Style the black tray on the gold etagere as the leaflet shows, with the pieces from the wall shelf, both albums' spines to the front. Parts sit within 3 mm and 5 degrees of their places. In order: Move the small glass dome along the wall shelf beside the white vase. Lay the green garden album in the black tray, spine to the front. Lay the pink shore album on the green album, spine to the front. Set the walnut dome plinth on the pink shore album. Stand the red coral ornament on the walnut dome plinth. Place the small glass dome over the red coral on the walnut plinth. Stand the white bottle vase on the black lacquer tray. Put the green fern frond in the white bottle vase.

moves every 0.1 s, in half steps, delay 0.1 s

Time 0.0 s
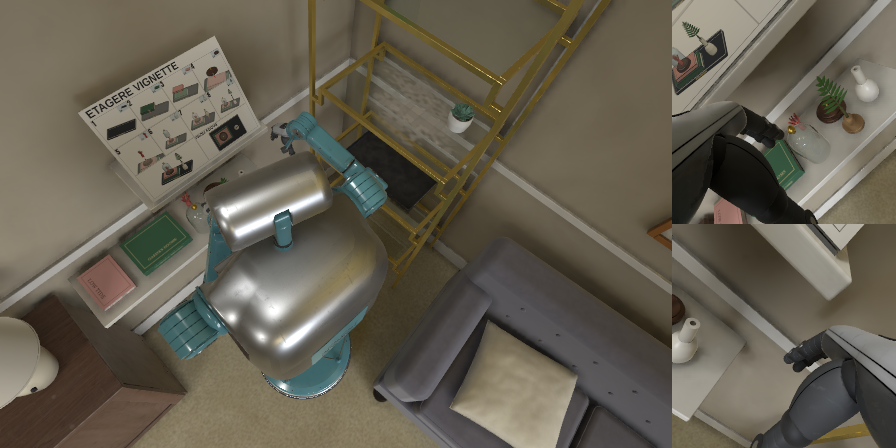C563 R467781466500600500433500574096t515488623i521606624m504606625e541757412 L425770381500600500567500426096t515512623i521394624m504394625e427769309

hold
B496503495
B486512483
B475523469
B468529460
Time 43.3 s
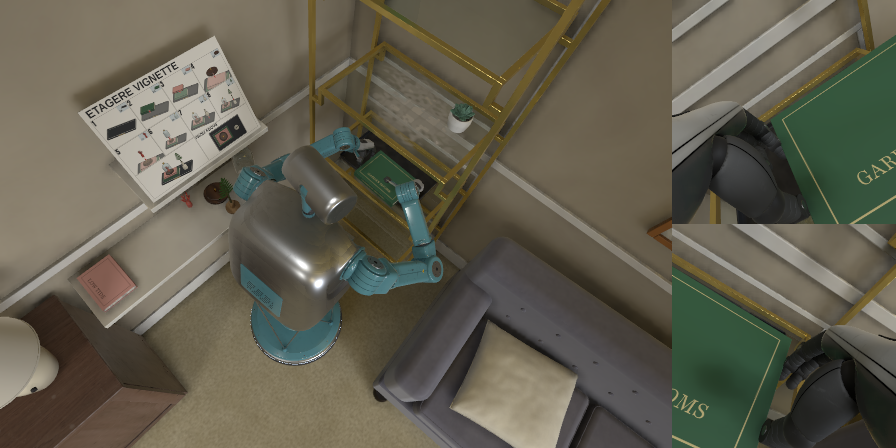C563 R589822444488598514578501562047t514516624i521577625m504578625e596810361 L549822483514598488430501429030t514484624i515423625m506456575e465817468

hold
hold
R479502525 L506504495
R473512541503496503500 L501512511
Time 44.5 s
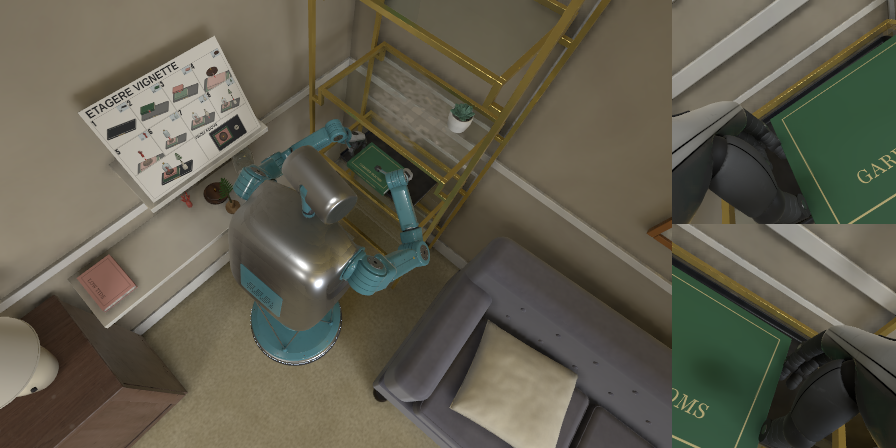C563 R583836466488598513577501564047t514516624i521578625m504578625e586812376 L542835505514598488431501427029t514484624i515422625m506456575e456818470

R475524575 L507528545
R475524571505496502500 L508528542498502496500i502504501
R475518560 L511522533
R478508548 L511514519t512498500
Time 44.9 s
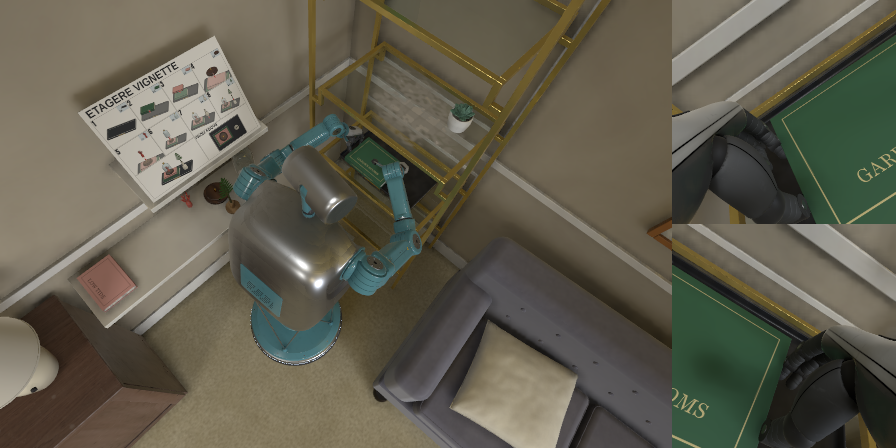C563 R581843479487598512577502564047t514516624i522578625m504578625e580810385 L540842517514598488431501427029t515483624i515422625m506456575e455816472

R479498532t514499499 L512504503
R481492520 Li503504499
Ri502500500
Rt514500500
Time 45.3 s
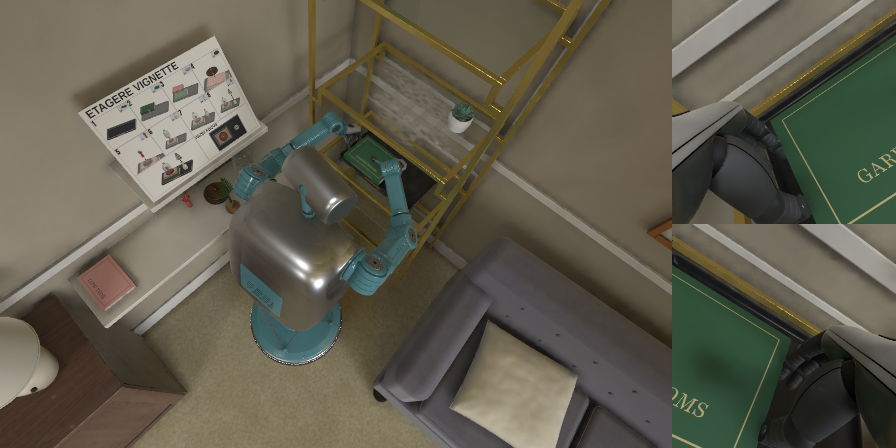C563 R581846484488598513576501565047t514516624i522577625m504578625e577809389 L540845522514598488431501427030t515484624i515423626m506456575e456815473

R482490515 L518496485
R488494521 L523498494
R493496532i501500500 L528502505i503503500
R500500544 L536506516t512497500
R506504552e483460541 L542510525
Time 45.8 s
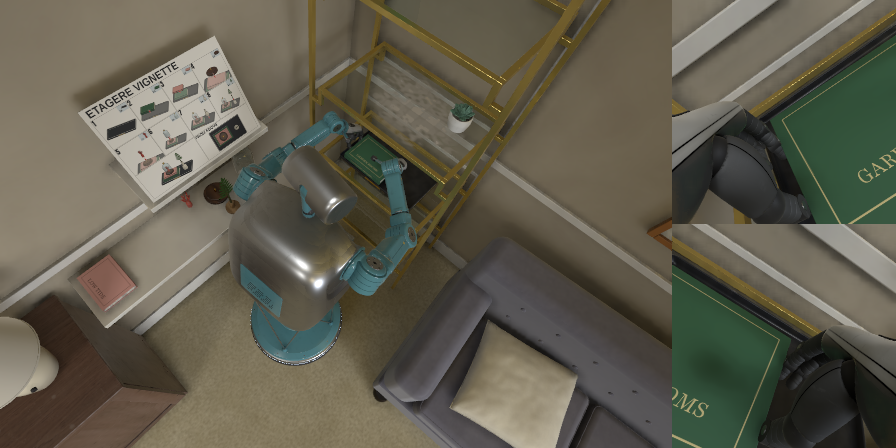C563 R582847486488598513576501565047t514516624i522578625m504578625e576808391 L541846524514598488431501427030t515484624i515423625m506456575e458814473

R507508554505500502500e482452543 L545512526
R505508550e475454542 L543514522
R500510539e473462537 L536516512
R494512531e472470530 L530518504i502503500
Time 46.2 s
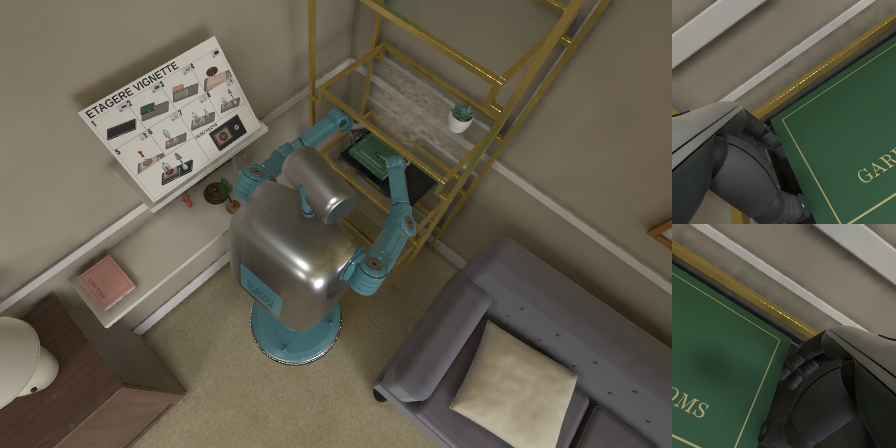C563 R587851494488598513576501564047t514516624i521577625m504578625e573800398 L546850532514598488431501428029t515484624i515422625m506456575e467808475

R489512525e475480522 L525518497t511498500
R487510519t514500500i501501500e478486519 L523516492
R485506516e482490513 L519512489
R482502513e484492509 L517508488
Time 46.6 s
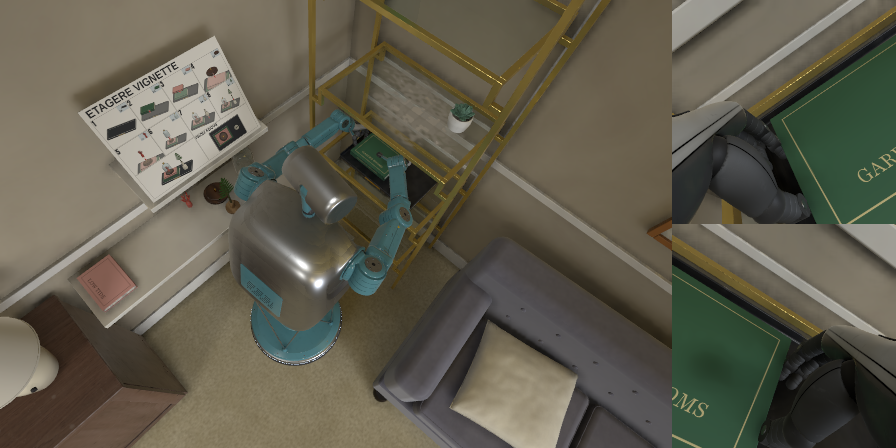C563 R589856497488598513576501565047t514516624i521577625m504578625e569796402 L548855535514598488431501428029t515484624i515422625m506456575e472806474

R483500510e490496507 L515504489t511499500
R486500508t514501501e495498504 L513502490
R489500505e501500502 L510500493
R490500502t513498500i501503500m500503500e505500498 L507500497t510502500i502501500
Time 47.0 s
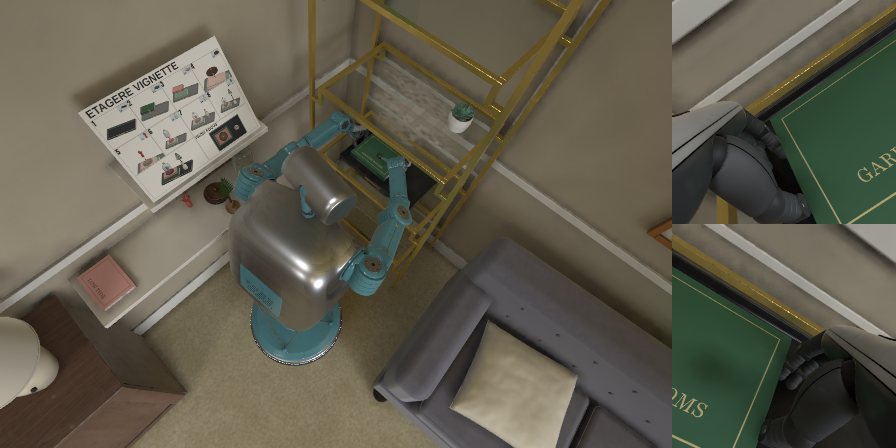C563 R590857497488598514576500565047t514516624i521578625m504578625e569795402 L548857535515598488431502428029t515484625i515422625m506456575e472806474

R494500501t513497500i501504501e509500496 L504500498i501500500
R497500499t511496500e512500497 L502498499t508502500i501499500
R497498499t510496500i500501500e512498497 L500496500t507502500
R499494498t508495500i499499500e512496497 L499494503i500498500
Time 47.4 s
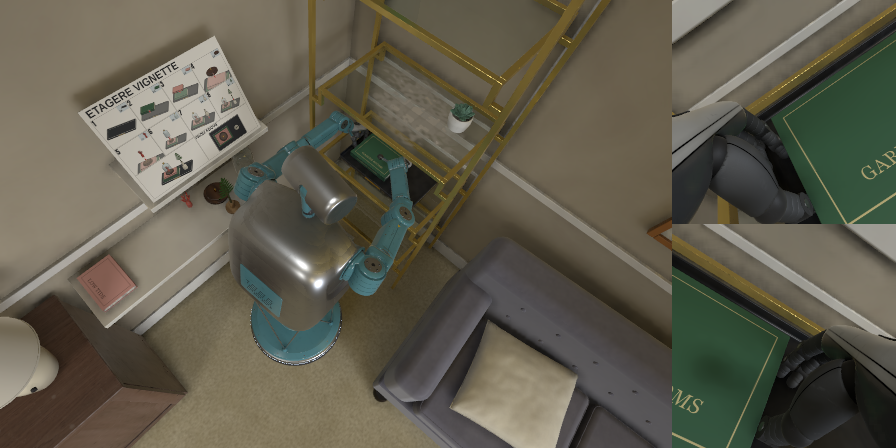C563 R590857496487598514576500565050t518516625i522582626m504580625e571795401 L548857536515598488430502428030t518485625i517422625m506456575e472805474

R499492498t506495499i499499499e512496497 L497492503t504503500i498498500
R499490498t504496500e512494497 L497490503
R501484497t502497500e514492496 L498484501t501502500
R501476497t500498500e518490496 L498476501500500500500t500501500
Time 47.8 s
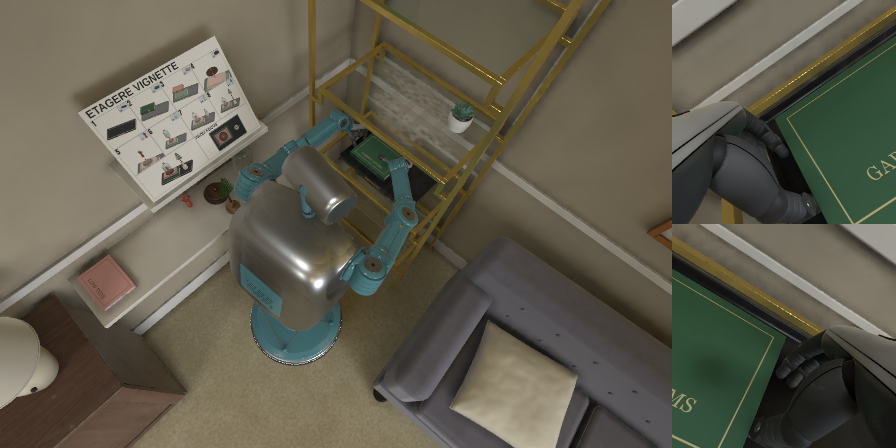C563 R591856495487598515576500565053t522512625i521580625m504581625e574794400 L547856537515598487430502428034t521487625i515420625m506456575e472805475

R502466499t498499499e517488494 L499466503t498501500
R502460499t497500499 L497462503t497500500
R504464498t495502500 L499464503t496499500
R501474497t495502500 L498474501t496499500
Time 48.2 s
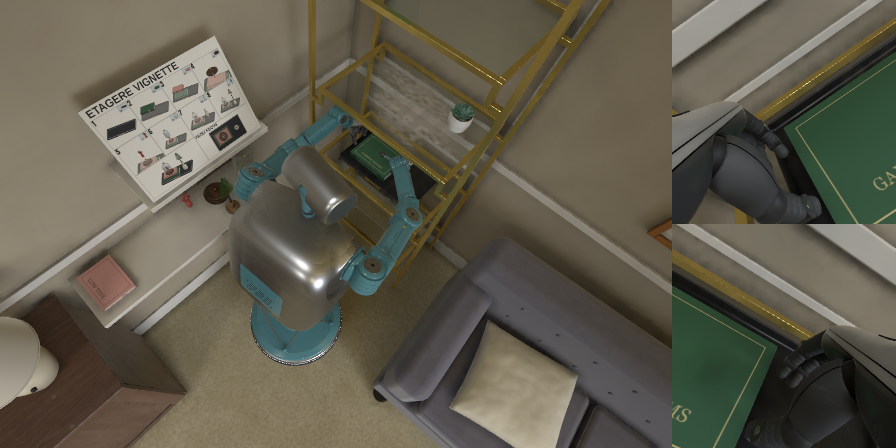C563 R591850495487598515576500565055t520511624i521580625m504581625e578792399 L547849537515598488430502428035t519488625i515420625m506456575e470804476

R502484499t496502500 L498484501
hold
hold
hold
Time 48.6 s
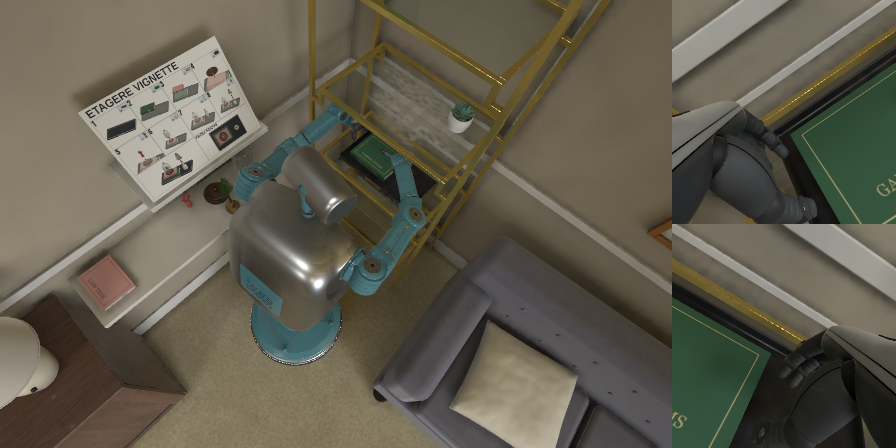C563 R591846494487598515576500565053t515513624i521580625m504581625e579791398 L547846537515598488430502428034t515487625i515420625m506456575e470803477

hold
hold
R498500501
hold
R498500501
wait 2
R496500477506498493500 L506500480500502500500
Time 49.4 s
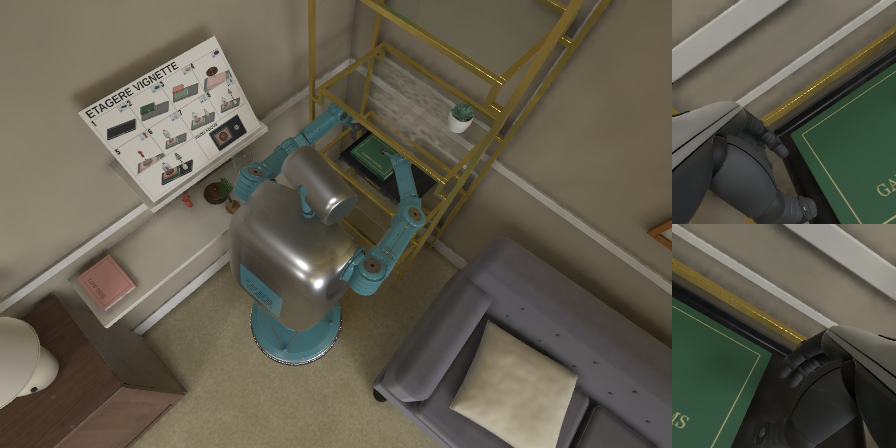C563 R591846495487598515576500565053t515513624i521580625m504581625e579791398 L546846537515598487430502428034t515487625i515420625m506456575e470803477

R492500453512496483500 L515500456
R490502430517494475500 L523500435503504501500
R485502419522490470500 L526500422503506501500
R482504407524488467500e558530405 L528502412503506501500
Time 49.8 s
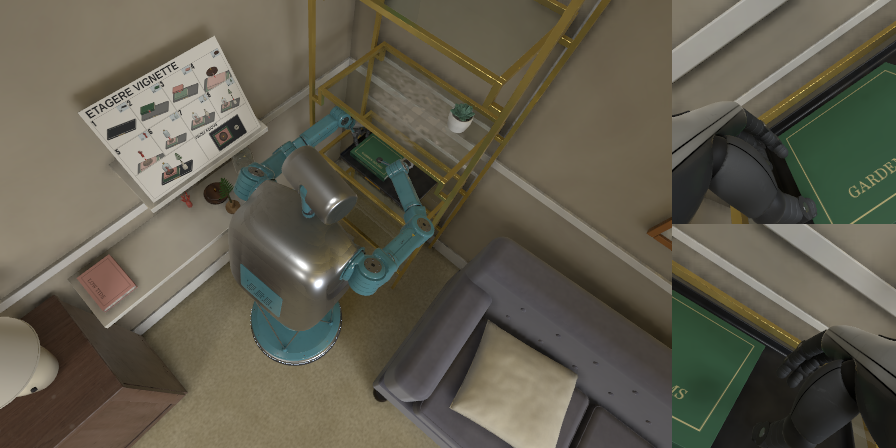C563 R590846486497597522574487566053t515513624i521580625m504581625e589795388 L549846529515598488429502429034t515487625i515420625m506456575e468808475

R481504401525488464500 L530502407503506501500
R479504397525488464500 L531502404500506500500
R479504397525488464500 L531500404500508500500
R483504400527490463500e517526413 L531500404501508502500
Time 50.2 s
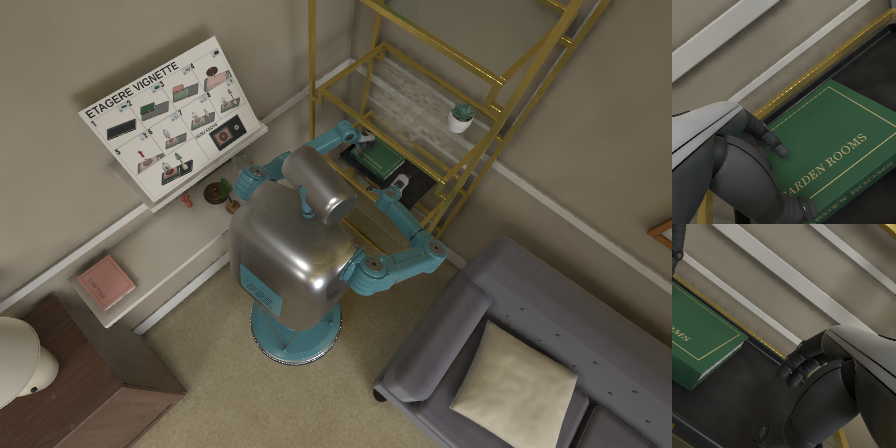C563 R587846467519589541561457567053t515513624i521580625m504581625e599802367 L555846510514598489426503433034t515487625i515420625m506456575e466816469

R485504404525490464500e511520418 L531500409503506501500
R485504419522490470500e506516431 L526502422501504502500
R489504437518492476500e500512447 L521500440501504502500e507504492
R494504463511496486500 L511500466e501498502
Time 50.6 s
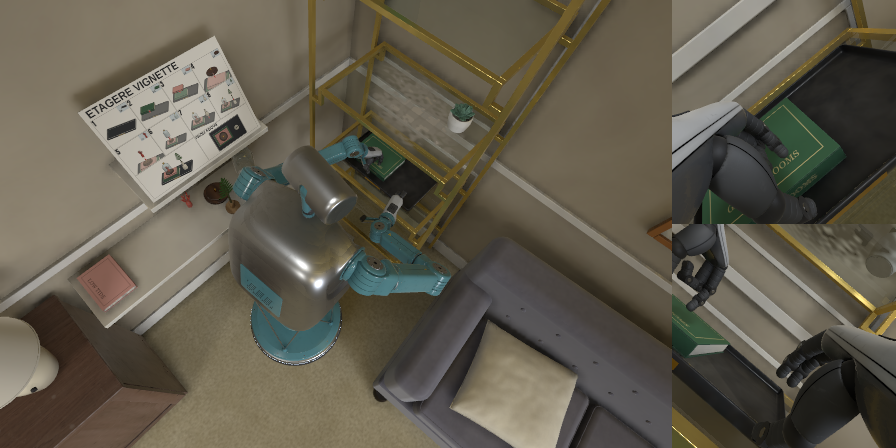C563 R583846447535574558542432560053t515513624i521580625m504581625e601807350 L561846491513599490423504436034t515487625i515420625m506456575e469821463

L504500489e497498503
R499502498499500498500
hold
hold
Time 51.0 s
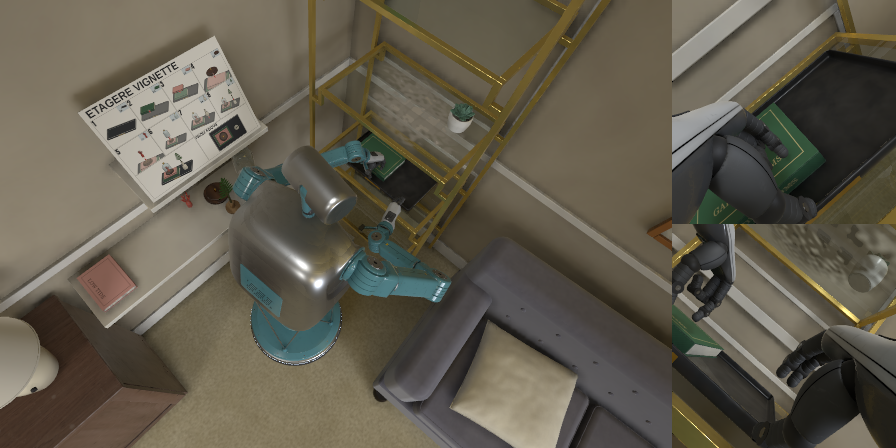C563 R583846443538568562536427558053t515513624i521580625m504581625e601808346 L563846487513599490423504437034t515487625i515420625m506456575e469820463

Lt500503500i500494499m500499502
Lt500518500i501478497m499492519
Lt500535493i504463490m498462538
Lt498539486i506460484m498432534
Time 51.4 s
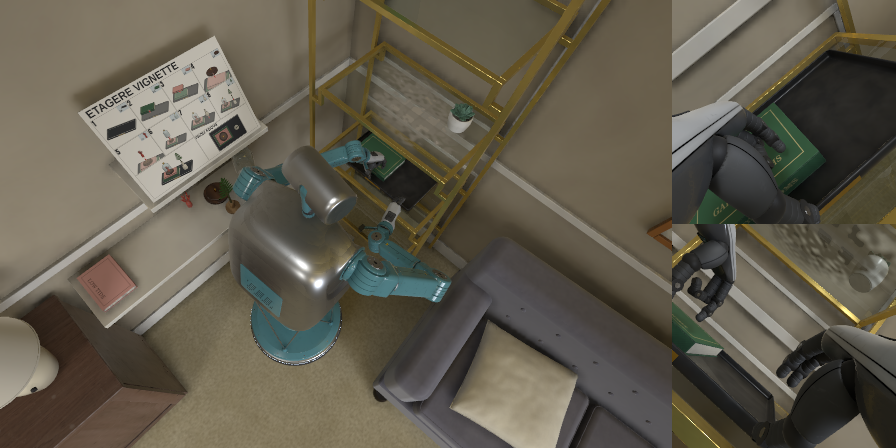C563 R583846443539568562536427558053t515513624i521580625m504581625e601808346 L563846487512599490423503437054t515498625i515406624m505453588e469820463

Lt499531483i505472485m499423511
Lt499517487
Lt501507493
Lt501502497
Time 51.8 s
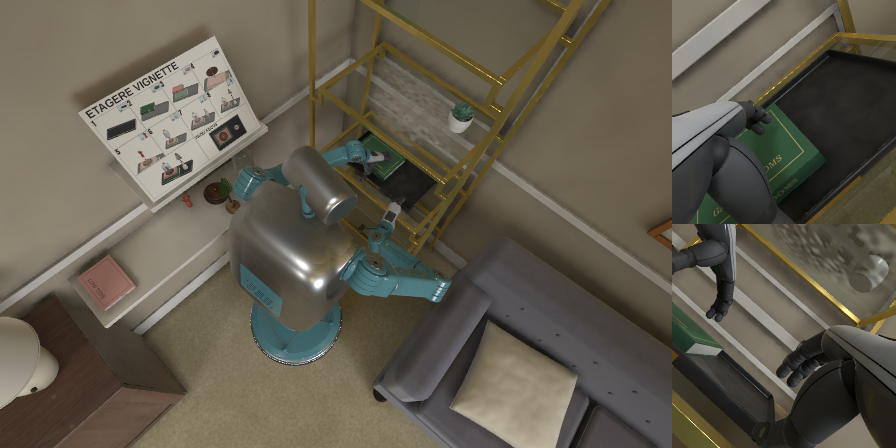C563 R583846443539568562536427558053t515513624i521580625m504581625e601808346 L563846487512599490423503437096t514535608i521371608m504373610e469820463

hold
B496499503
B488496510
B478492519
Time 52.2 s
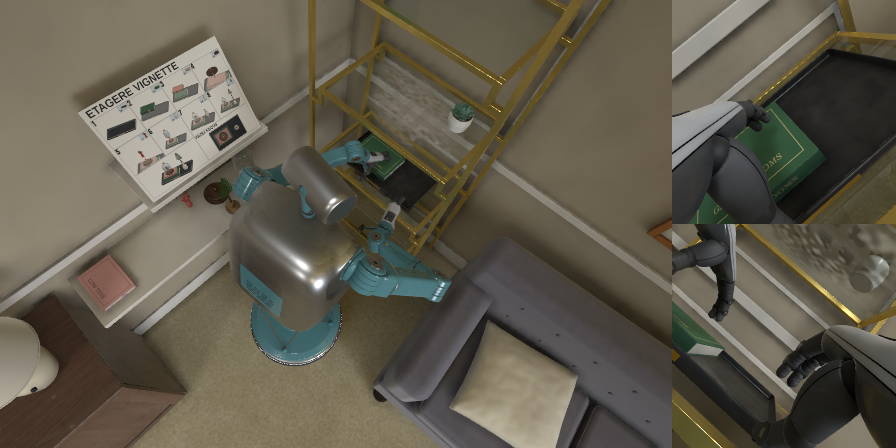C563 R582846443538569562536427558053t515513624i521580625m504581625e601808346 L562846486512599490423503436096t515536606i521370607m504370608e469820463

B468488528
B460484535
B453481541
B447479546
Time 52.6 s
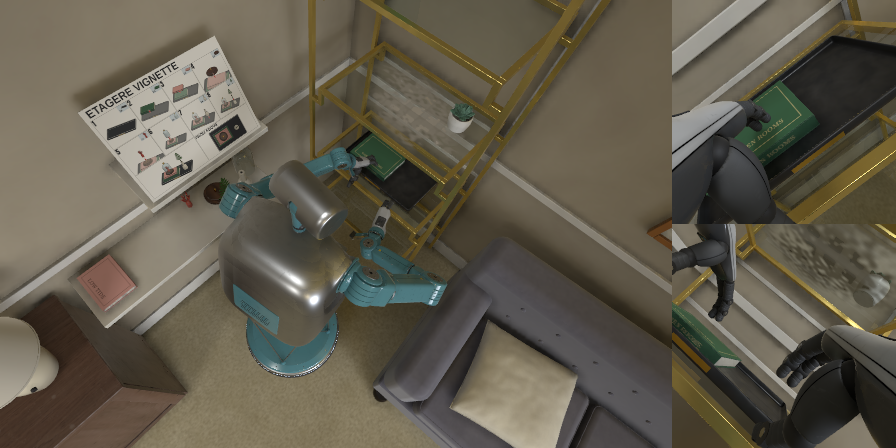C563 R569846437532568565530427561053t515513624i521580625m504581625e597808343 L545846478513599491429503429096t515536606i521370607m504370608e456820448

B443477550
B440476553
B439475554
B440475553
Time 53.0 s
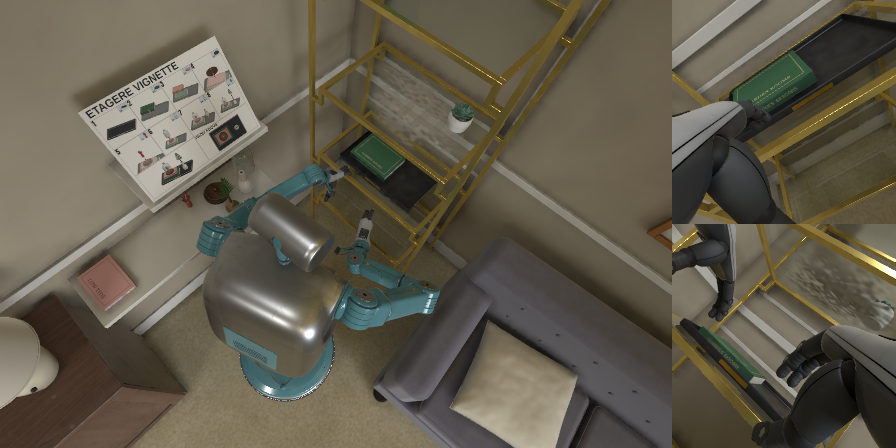C563 R548846423522568570520427565053t515513624i521580625m504581625e591808336 L518846461515599494441503419096t515536606i521370607m504370608e435820419

B442476551
B446478548
B451480543
B458483537
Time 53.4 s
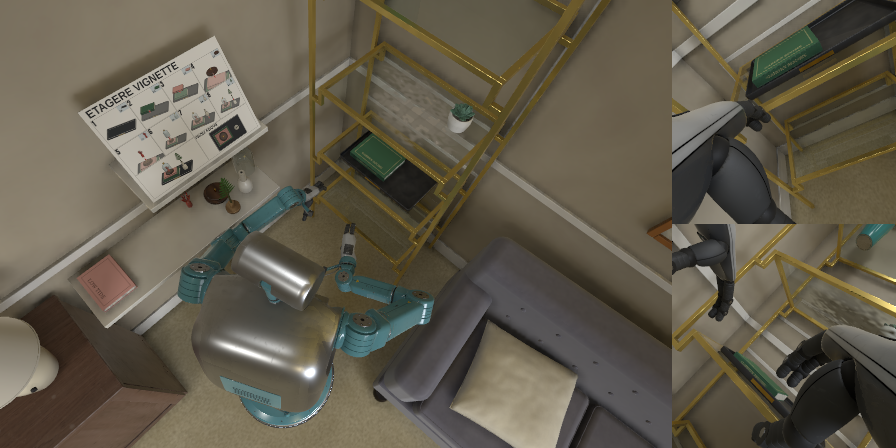C563 R530846407511568572510427568053t515513624i521580625m504581625e586808327 L494846439516599496454504411096t515536606i521370607m504370608e419820384

B465487531
B474491523
B483494514
B493497506
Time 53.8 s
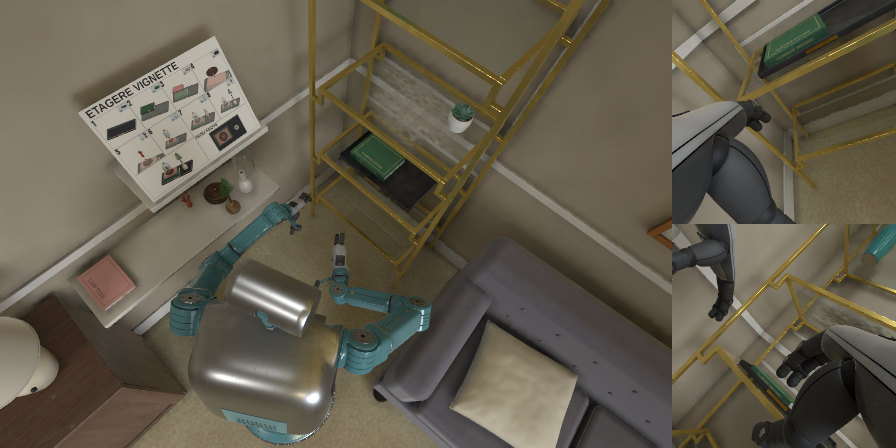C563 R521846397505568573504427568053t515513624i521580625m504581625e583808321 L483846426516599498462504407096t515536606i521370607m504370608e412820362

hold
hold
hold
hold
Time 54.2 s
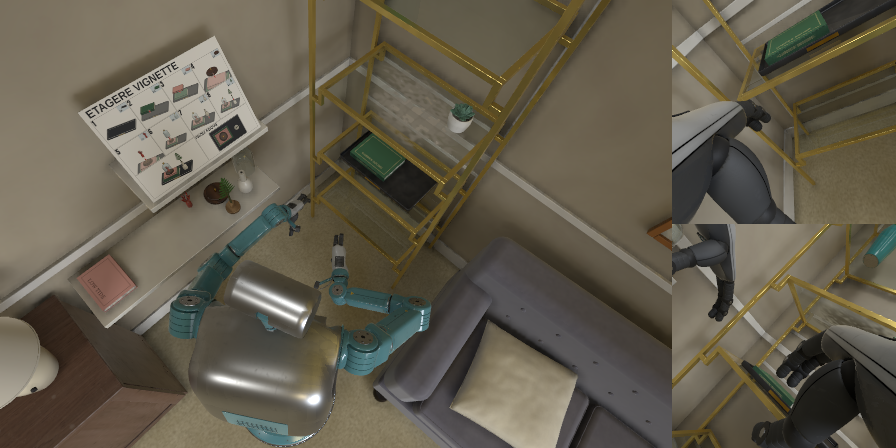C563 R520846397504568573504427568053t515513624i521580625m504581625e583808321 L482846426516599497463503407096t515536606i521370607m504370608e411820360

hold
hold
L478496490500502500500
L453492480
L427490470501504502500
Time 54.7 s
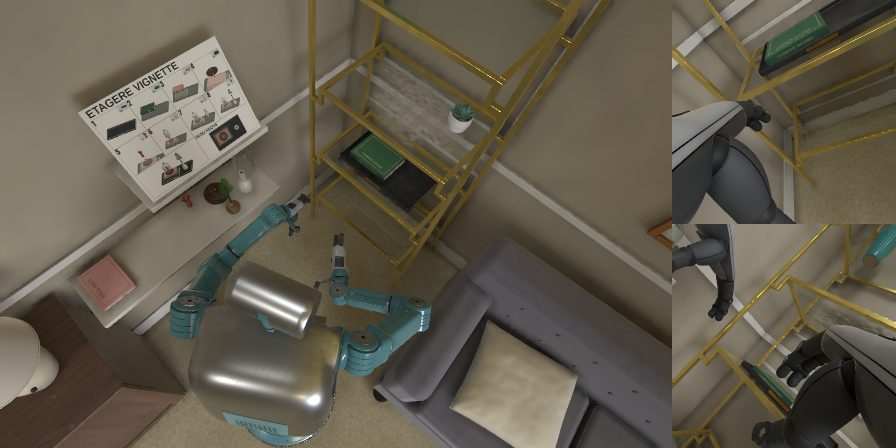C563 R521846397504568573504427568053t515513624i521580625m504581625e583808321 L481846425516599497462504408096t515536606i521370607m504370608e410821359

L410488462501506502500
L399486458501506502500
L397486457501506502500
L394486456501508502500
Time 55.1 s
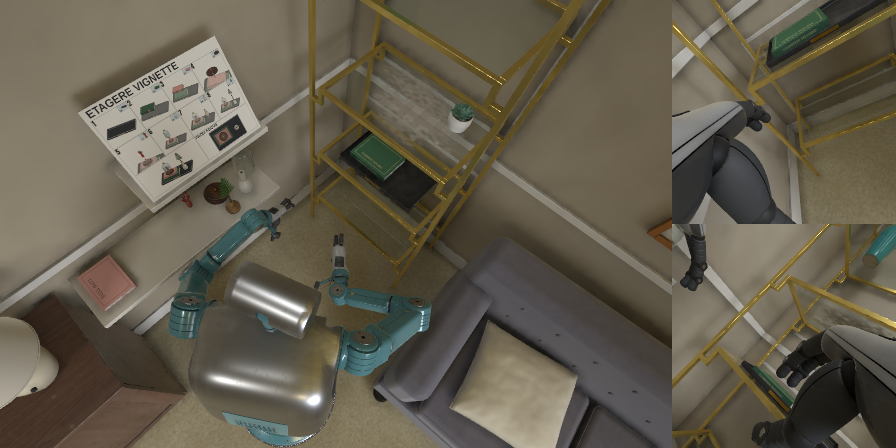C563 R521846397504568573504427568053t515513624i521580625m504581625e583808321 L463843417515599498459505409096t515536606i521370607m504370608e393823353

L394486456501508502500
L394484456499506503500
L395484458499506503500
L395486458501506502500
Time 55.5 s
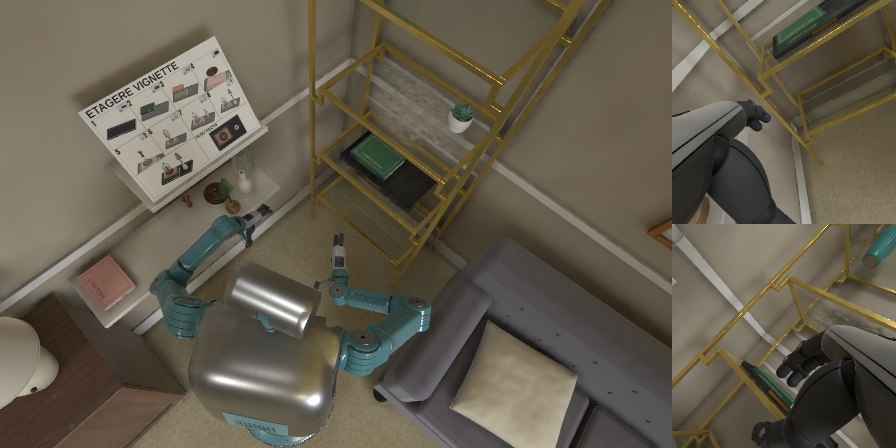C563 R520846397504568573504427568053t515513624i521580625m504581625e583808321 L440840408513599499455505411096t515536606i521370607m504370608e371819342

L394486456501506502500
L396486455499506503500
L399484456499508503500e426424420
L401484457501508502500e449446413
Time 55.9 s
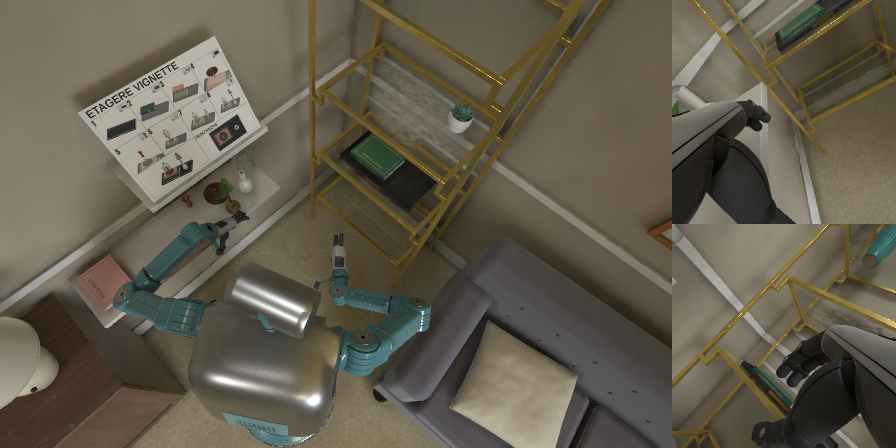C563 R520846397504568573504427568053t515513624i521580625m504581625e583808321 L418837399512599499451505413096t515536606i521370607m504370608e351806327

L400486460501506502500e474478411
L398486459501506502500e495504412
L395486458501506502500
L394486456500506504500
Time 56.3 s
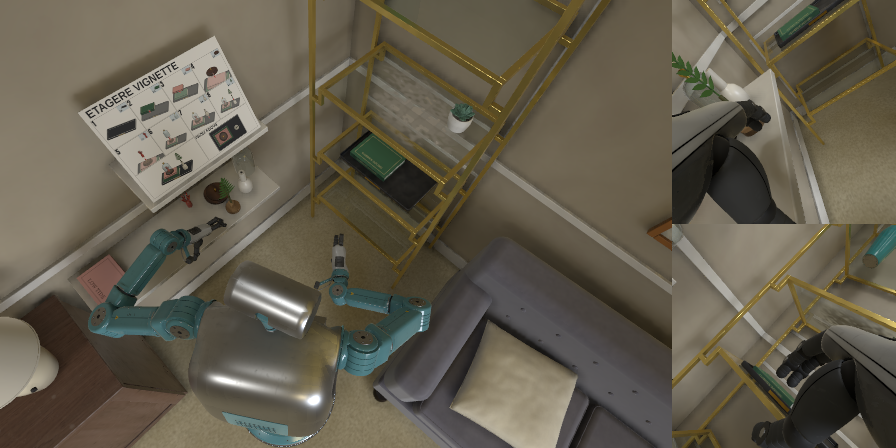C563 R521846397504568573504427568053t515513624i521580625m504581625e583808321 L397833390511599500446506416096t515536606i521370607m504370608e345800308

L393486454500506504500
L391488455499506503500
L392488457499506503500
L394488456499506503500
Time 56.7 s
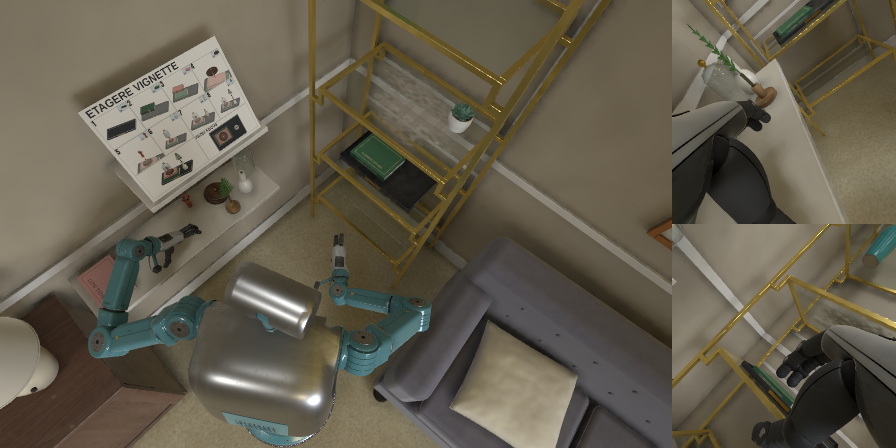C563 R521846397504568573504427568053t515513624i521580625m504581625e583808321 L374830381509600501442507419096t515536606i521370607m504370608e347803294

L393488454499504503500
L393488454501504502500
L395488453501506502500
L396488455499506503500
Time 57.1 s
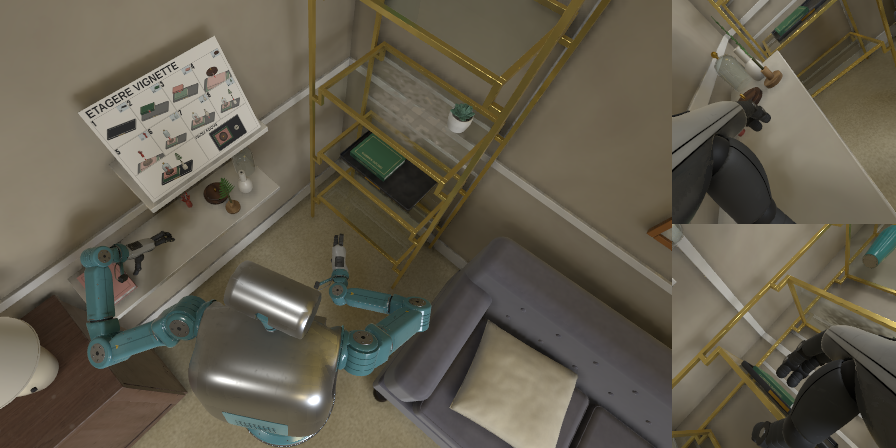C563 R521846397504568573504427568053t515513624i521580625m504581625e583808321 L352827372508600502438507422096t515536606i521370607m504370608e348803289

L396490455499506503500
L400500454499506503500
L406508453499506503500
L415520453499504503500
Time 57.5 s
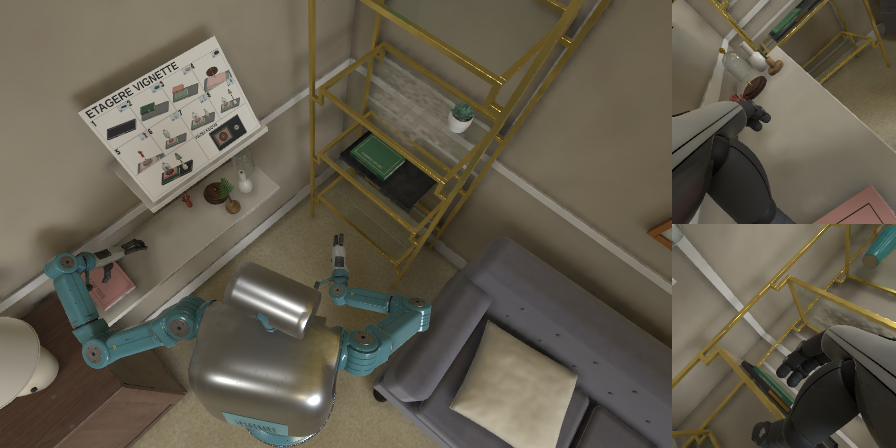C563 R520846397504568573504427568053t515513624i521580625m504581625e583808321 L330824363507600503434507425096t515536606i521370607m504370608e346799290

L425528455498504501500
L439528462498504501500
L455522470
L476516480
